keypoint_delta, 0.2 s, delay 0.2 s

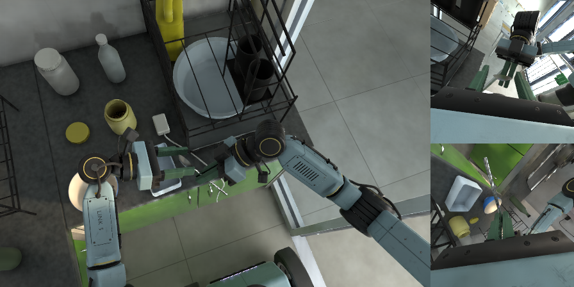R 12 801 188, -74 61 -30, -3 -47 -88, 5. L -27 752 217, 94 27 19, 29 -39 -87, 56. Camera 1824, 6 94 33, 100 -6 0

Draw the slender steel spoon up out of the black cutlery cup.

R500500500500497496500502504 L475470504
